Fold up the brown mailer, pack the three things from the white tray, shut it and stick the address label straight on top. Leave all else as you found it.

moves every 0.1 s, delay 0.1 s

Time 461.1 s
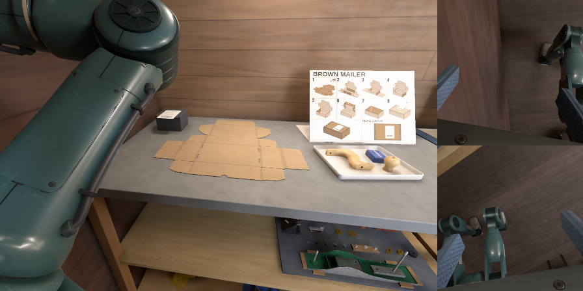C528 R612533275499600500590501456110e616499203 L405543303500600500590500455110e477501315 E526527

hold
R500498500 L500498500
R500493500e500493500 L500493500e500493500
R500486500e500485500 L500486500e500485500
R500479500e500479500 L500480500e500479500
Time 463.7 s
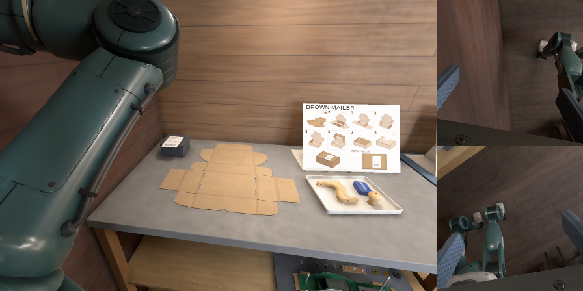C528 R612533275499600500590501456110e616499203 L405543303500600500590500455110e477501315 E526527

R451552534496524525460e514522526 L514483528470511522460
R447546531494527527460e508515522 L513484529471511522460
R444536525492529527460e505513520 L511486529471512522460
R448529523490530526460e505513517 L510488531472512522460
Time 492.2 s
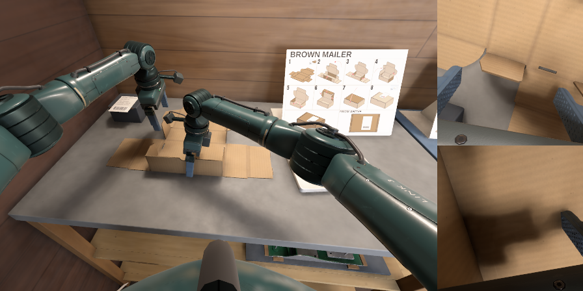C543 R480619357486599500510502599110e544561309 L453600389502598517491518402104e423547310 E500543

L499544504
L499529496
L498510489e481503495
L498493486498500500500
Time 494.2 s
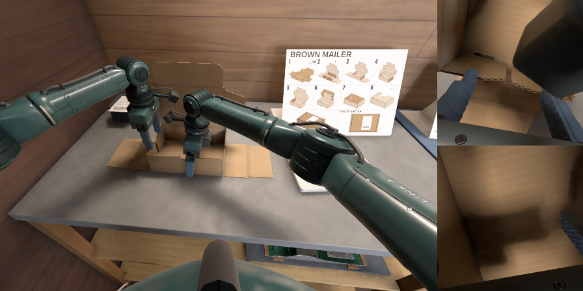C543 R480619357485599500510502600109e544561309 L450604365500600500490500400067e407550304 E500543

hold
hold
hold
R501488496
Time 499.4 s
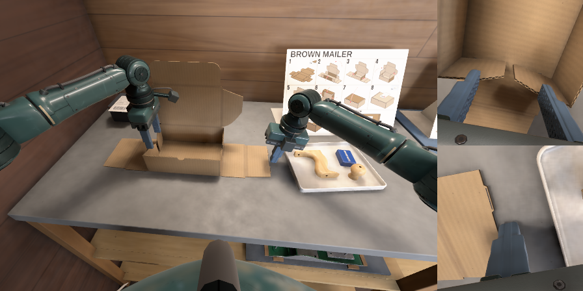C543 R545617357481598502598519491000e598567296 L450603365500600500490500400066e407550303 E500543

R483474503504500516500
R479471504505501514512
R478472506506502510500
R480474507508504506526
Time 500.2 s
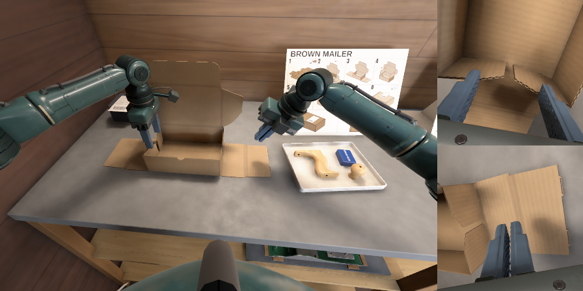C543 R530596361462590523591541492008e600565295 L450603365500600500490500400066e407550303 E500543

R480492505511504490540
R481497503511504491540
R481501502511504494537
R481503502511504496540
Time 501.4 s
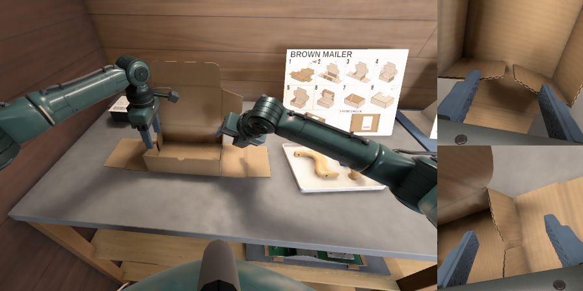C543 R510601364472578556592539492071e590570299 L450604365500600500490500400066e407550303 E500543

R488500501499500500500
R489499502500500498487
R491501501500500497500
R493502501
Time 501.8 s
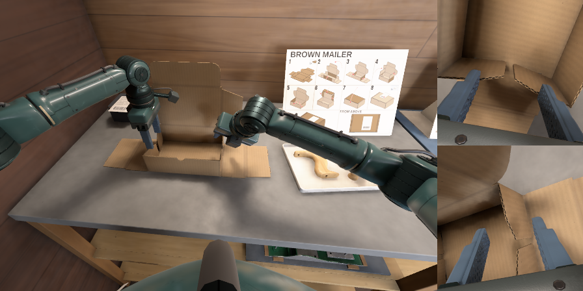C543 R505601365473578556592538492049e586570301 L450604365500600500490500400066e407550303 E500543

R496502501
hold
hold
hold
R502486499
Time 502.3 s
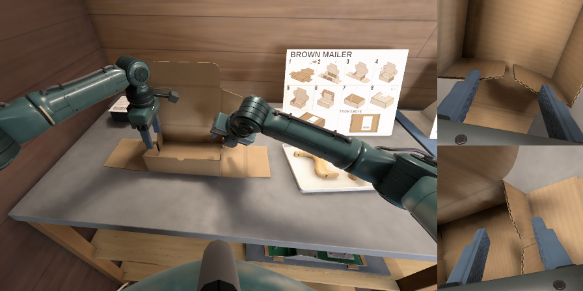C543 R504601365474579556593537492049e584570302 L450604365500600500490500400066e407550303 E500543

R506473497
R516471497
R527482497499500499460
R535493496495499497460
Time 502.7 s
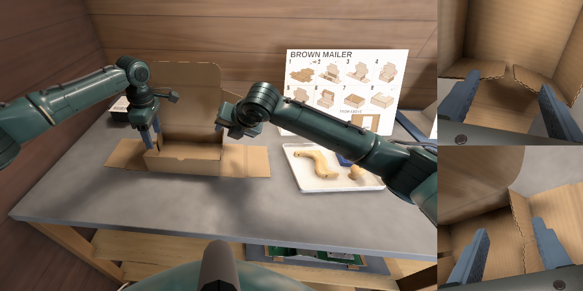C543 R508592364474579556593537492049e587567302 L450604365500600500490500400066e407550303 E500543

R537501495491498495460e522488493
R537507495486497493462 L500507499
R537512495483497491500 L500508499
R536516494481497490500
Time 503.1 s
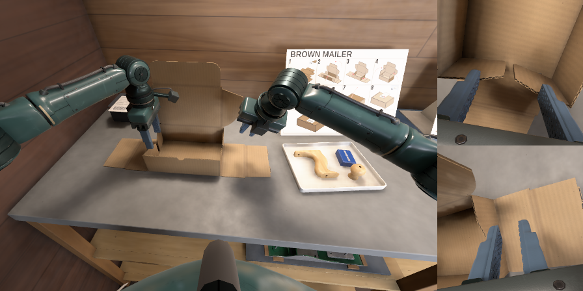C543 R523593361479588543595528490016e595562299 L450604365500600500490500400066e407550303 E500543

R536518494481497490500 L500509499
R535520494481497490500
R534521494482497490500
R529525494483497490500
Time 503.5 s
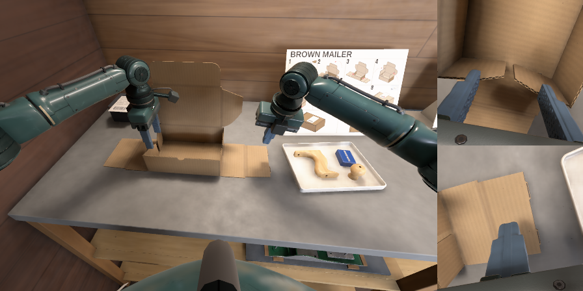C543 R538600359490598517599512489000e597560299 L450604365500600500490500400066e407550303 E500543

R522530496485497491500
R512535498491498495500
R505537500
R501532500500500499500
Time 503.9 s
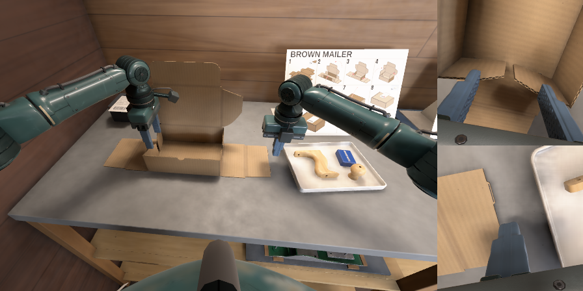C543 R546612357499600500600501491000e594561300 L450604365500600500490500400066e407550303 E500543

R500525501e498506499
R499514501
hold
R500505501
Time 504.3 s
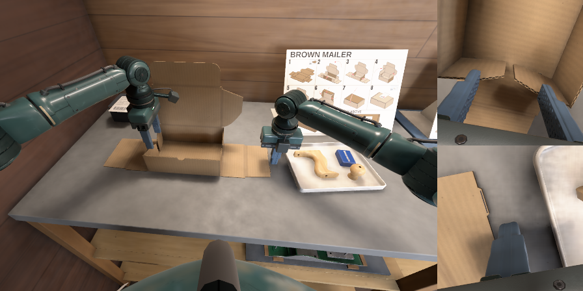C543 R546620357500600500600500491000e593564300 L450604365500600500490500400066e407550304 E500543

hold
R499505501
R495503502
R490501502
R489501502
R495500501
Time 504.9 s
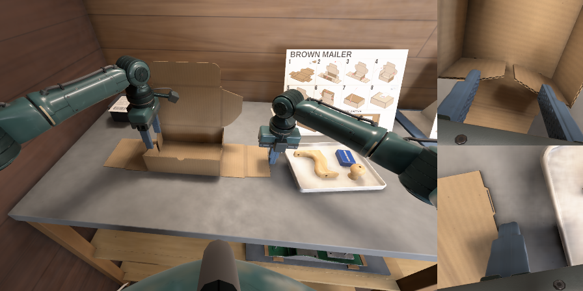C543 R544620357500600500600500491000e592564300 L450604365500600500490500400066e407550303 E500543

R497494501
R496488501
R494483501500500502500
R493481501500500503500
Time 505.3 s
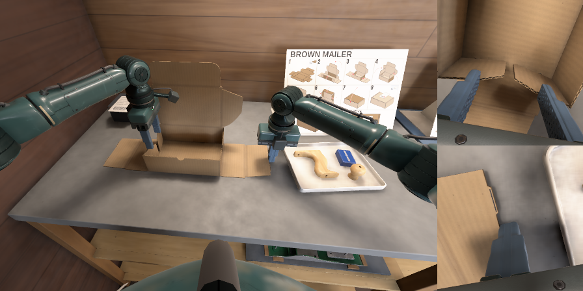C543 R544617357501600500600499491000e592564301 L450604365500600500490500400066e407550303 E500543

R490479501500499504500
R487478502501499505500
R484480502501500505500
R483482502500500505500
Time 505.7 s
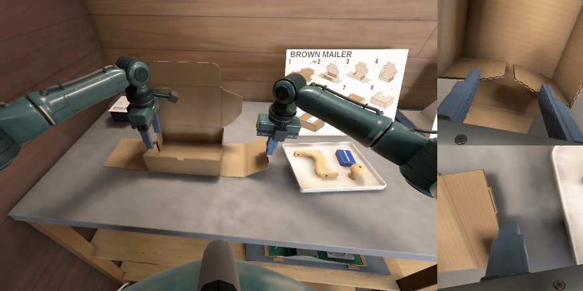C543 R540609357495600501600505492000e592561301 L450604365500600500490500400066e407550303 E500543

R481484502500500505500
R484489501
R503501500
R523514499500499499500
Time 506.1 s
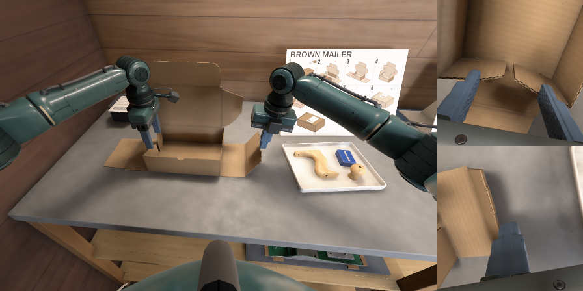C543 R535603358491600501599509491000e589560303 L450604365500600500490500401066e407550303 E500543

R530527498500500497500
R524533499500500496500
R512533500499500497500e503509495
R504528501499500497500e498506499
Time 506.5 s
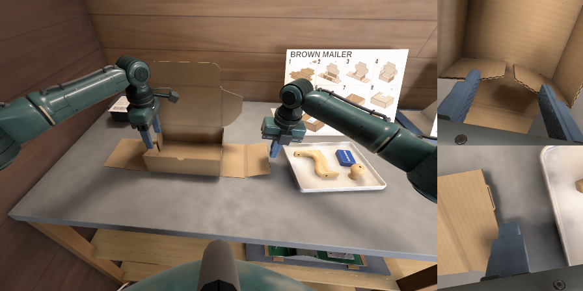C543 R545614357495600501599505491000e595563299 L450604365500600500490500401066e407550303 E500543

R499517501
hold
hold
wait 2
R496501502501500502500
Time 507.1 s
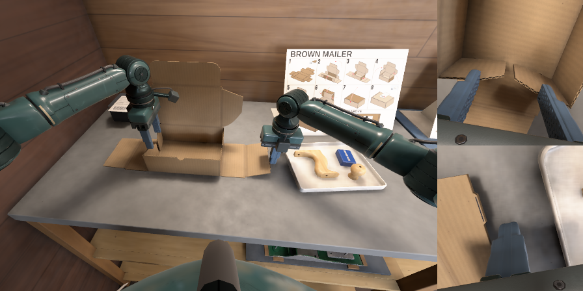C543 R545620357496600500600504491000e594565299 L450603365500600500490500401066e407550303 E500543

R493500502501500505500
R491497501501500510500
R492492501501500514500
R492486502501500516500
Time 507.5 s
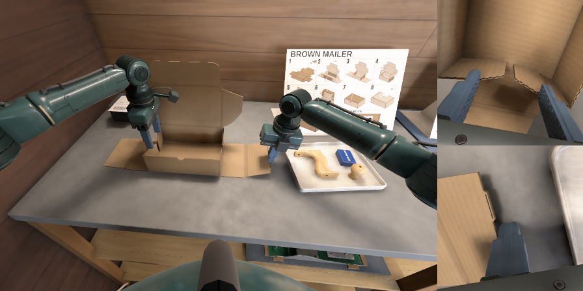C543 R543619357487599502599513492000e595566298 L450603365500600500490500401066e407550303 E500543

R489479502501500517500
R483474503503500516500
R479472504505501514512
R477472506507502510500
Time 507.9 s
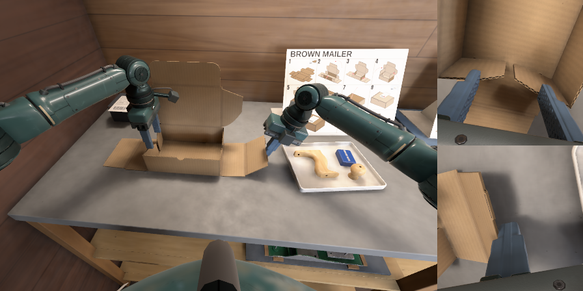C543 R537609358464593505593536492000e599567295 L450603365500600500490500401066e407550303 E500543

R479474507508503506523
R479476508510504501500
R479479508510505497520
R479483508510505493500
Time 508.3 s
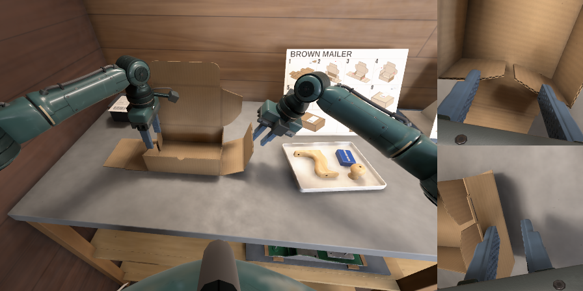C543 R529598360459589519590542493030e599566295 L450603365500600500490500400066e407550303 E500543

R480487507510505490519
R480493506511505490500
R480498504511504492519e487494509
R480502502511504494500
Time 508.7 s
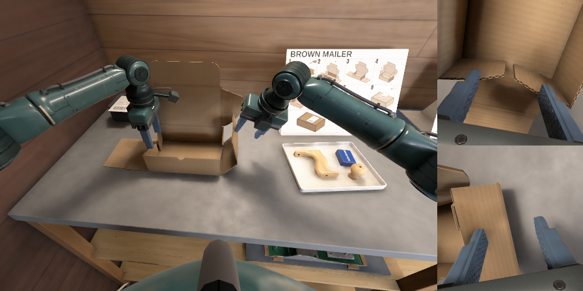C543 R521593363473590535594532492058e594562300 L450603365500600500490500400066e407550303 E500543

R480504502511503496520
R480509501510503498500
R482512501509503500515
R484515501507502503500
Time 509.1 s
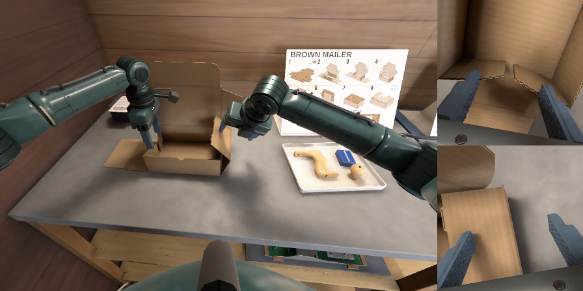C543 R513595363479584550595529492087e589563302 L450604365500600500490500400066e407550303 E500543

R486517502505501505492
R489515504502500507500
R491510506501500507479
R492504506
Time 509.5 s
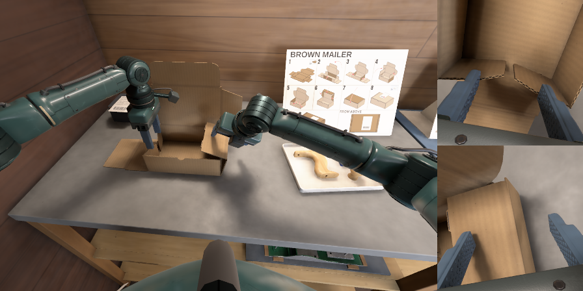C543 R507601364473578556592537492079e587569301 L450604365500600500490500400066e407550303 E500543

R490501504500500501484
R489500503499500499500
R489501502499500498487
R490502502500500497500
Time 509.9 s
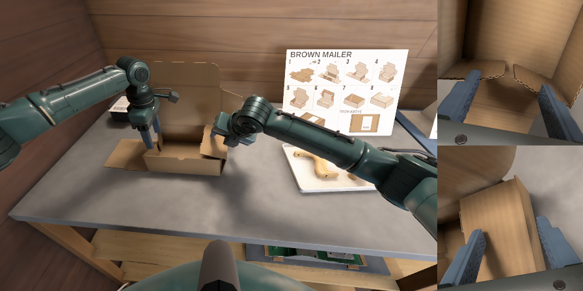C543 R503601365471578555592539492054e585570301 L450604365500600500490500400066e407550303 E500543

R492504502
hold
hold
hold
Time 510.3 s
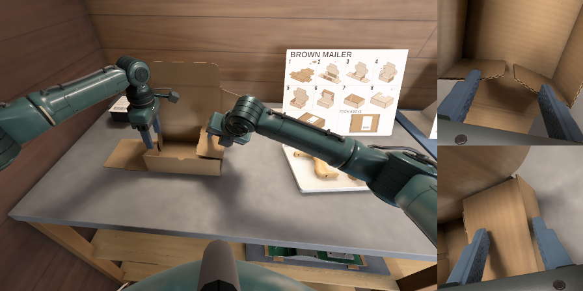C543 R501601366473578556593537492049e581570303 L450604365500600500490500400066e407550303 E500543

R499506501499500490500
R498510502498500481497e475485514
R498513502498500479500
R501515502498500482488
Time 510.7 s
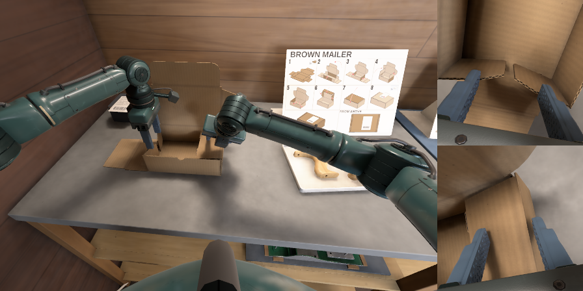C543 R500603366487583555597521492047e577567305 L450604365500600500490500400066e407550303 E500543

R504517501498500485500
R503519501499500488494
R504520502499500492500
R504519503499500497500
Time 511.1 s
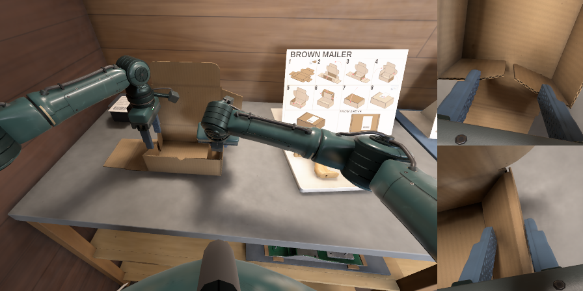C543 R501609366503584554600501492033e569565308 L450604365500600500490500400066e407550303 E500543

R503518503
R503516503
R502513501
R502509501500500500497
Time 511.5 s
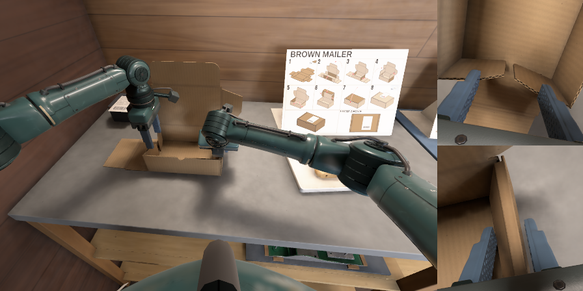C543 R502615367504585553600500492033e568567307 L450604365500600500490500400066e407550303 E500543

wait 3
R503505501
hold
hold
R506505500499501499491
R509506500499501499469
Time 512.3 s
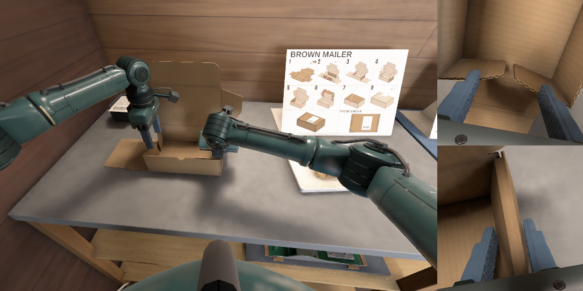C543 R502616367503584554600501492030e568568307 L450604365500600500490500400066e407550303 E500543

R510506501
R507508501499500497500
R504510501
R502511501
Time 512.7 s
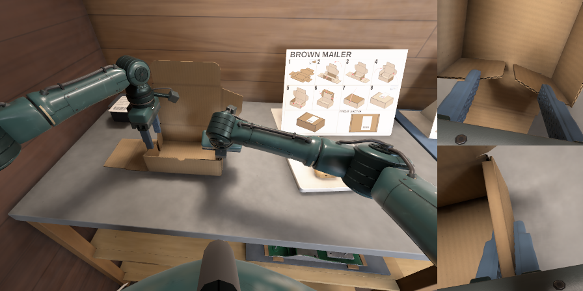C543 R504615367503585553600502492010e570568307 L450603365500600500490500400066e407550304 E500543

R502513501
R502515501
hold
hold
hold
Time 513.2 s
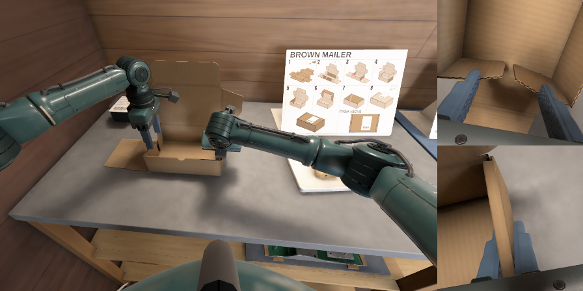C543 R504615367504585553600500492009e569568307 L450603365500600500490500400066e407550304 E500543

R501515502500500500510
R501515502500500500509
hold
hold
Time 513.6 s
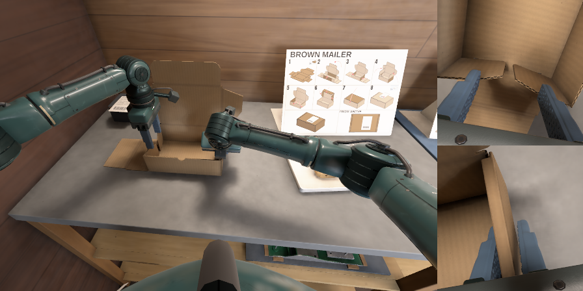C543 R504616367505585552600500492018e569568307 L450603365500600500490500400066e407550304 E500543

hold
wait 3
L495498499
L490488497
L483483498
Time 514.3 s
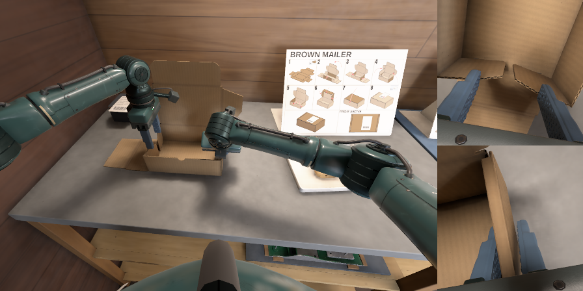C543 R504616366504585552600500492018e569568307 L450603364500600499490499401066e407550304 E500543

L478485499500500500460
L473491501500500500460
L471497502500497500460
L470502502500484500460
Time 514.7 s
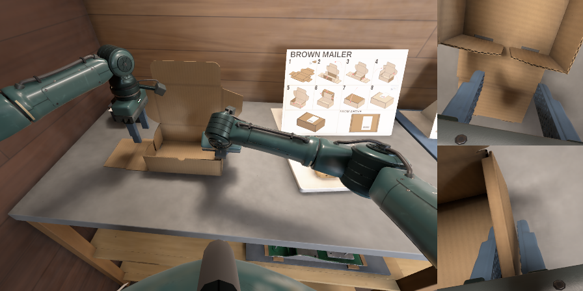C543 R504616366504585552600500492018e569568307 L441597364500600499490499400053e401547301 E500543

L471504502500469500460
L471505504499461500465
L471507505499460500500e492498494
L472509505499460500500
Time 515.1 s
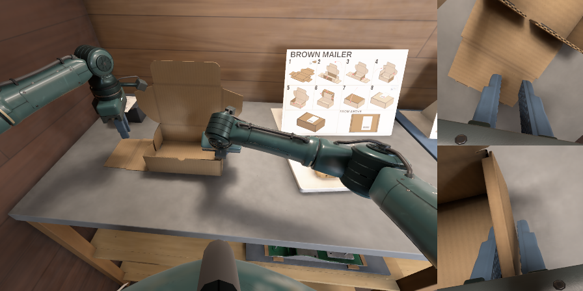C543 R504616366504585552600500492018e569568307 L429597364500600500526500404017e396548297 E500543

L472509505500460500500
L472511506500460500500
L472511506500460500500
L474513506500460500500
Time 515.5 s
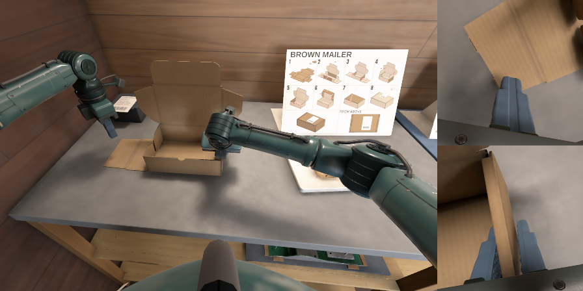C543 R504617366504585552600500492018e569568307 L417601366500600500575500433000e394549295 E500543

L476516506500462500500
L482522505500468500500
L488526504500477500500
L495530502499487500500
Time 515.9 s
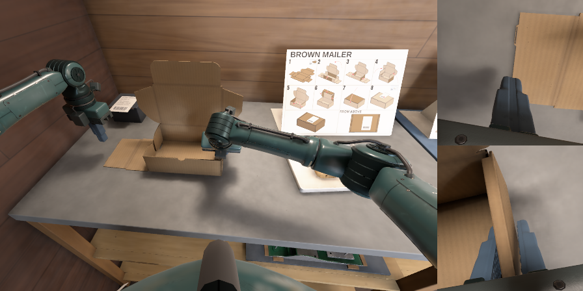C543 R504617366504585552600500492018e569568307 L408607368500600500598500481000e393552294 E500543

L498530502
L500528502
L500524502e503506500
L500515501
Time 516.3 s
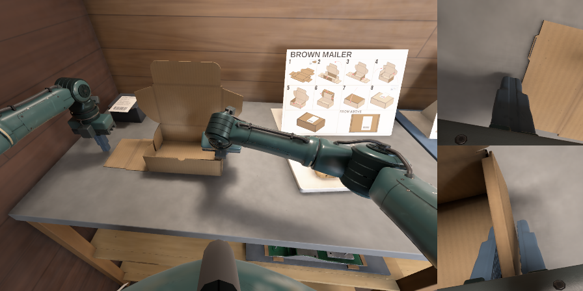C543 R504617366504585552600500492018e569568307 L406619368500600500600499492000e395556295 E500543

L500506501
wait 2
L503503501
L506501501500501500500
hold
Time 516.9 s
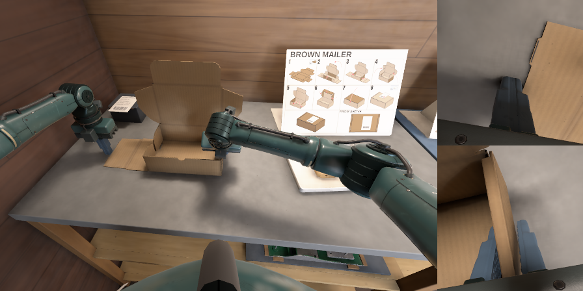C543 R504616366504585552600500492018e569568307 L406621368500600500600500492000e396557295 E500543

L504499502
L502494501
L504488501
L505484501500500499500
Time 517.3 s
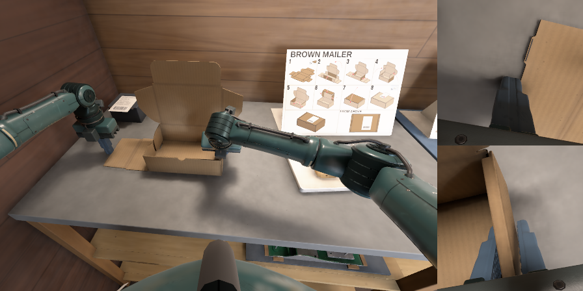C543 R504616366504585552600500492018e569568307 L408620368500600500600500491000e396556295 E500543

L507482501500500498500
L510481501500500496500
L513479500499501495500
L517480500499501494500
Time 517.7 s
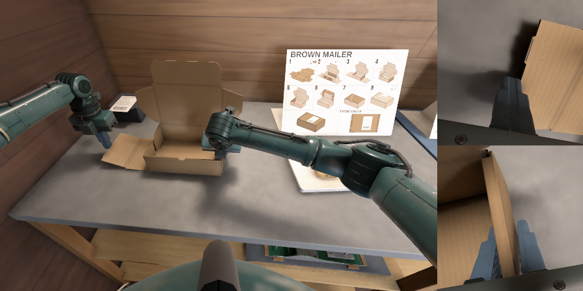C543 R504616366504585552600500492018e569568307 L409613368502600500600498492000e394554294 E500543

L519483500499500494500
L520486500499500495500
L516490500500500496500
L497502502500500499500
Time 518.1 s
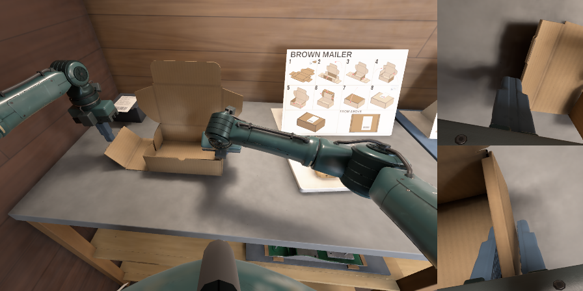C543 R504616366504585552600500492018e569568307 L415605368508600499599491492000e394552295 E500543

R502510502 L476516503500500501500
L470528504500500502500
L476534503500500504500
L488534502500500504500e503508500
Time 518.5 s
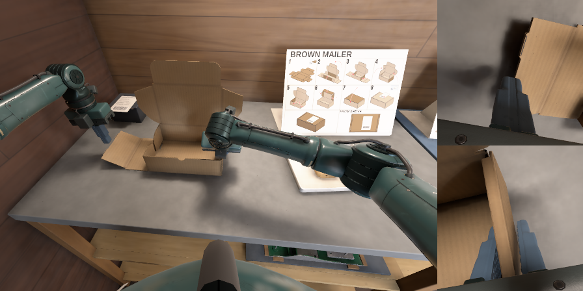C543 R504616366504585552600500492018e569568307 L409610368508600500599492492000e394553294 E500543

L497529502500500503500
L503517501500500500500
L507507501500500496500
L507497501500500490500
